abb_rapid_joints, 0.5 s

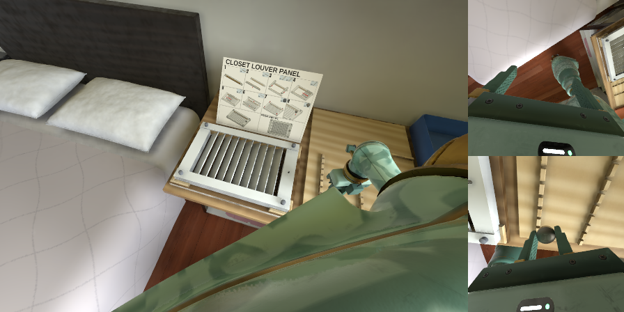R joints -32 23 30 114 69 -111 45, 167 -467 894, -1 0 -100, -41 -91 1, 34. L joints 113 -22 79 95 -62 -135 -28, 391 413 1369, 0 0 -100, 0 -100 0, 110. Torso joints 490. Base. Head -28 56. Camera 88 -34 1516, 49 -26 -83, -47 -88 0
T_ROB_R: MoveAbsJ [-32.5,22.9,29.5,114.2,69.4,-110.6,45.1], vmax, fine, tool0;
T_ROB_R: g_MoveTo 33.7;
T_ROB_L: MoveAbsJ [113.4,-22.1,79.3,95.1,-62.5,-134.5,-28.1], vmax, fine, tool0;
T_ROB_L: g_MoveTo 110.0;
Set_torso [490.5];
Set_base [0.0,0.0,0.0];
Set_head [-27.9,56.1];

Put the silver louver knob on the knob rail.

T_ROB_R: MoveAbsJ [-18.9,29.5,15.4,110.0,70.9,-115.9,39.8], vmax, fine, tool0;
T_ROB_R: g_MoveTo 23.8;
T_ROB_L: MoveAbsJ [113.4,-22.1,79.3,95.1,-62.5,-134.6,-28.1], vmax, fine, tool0;
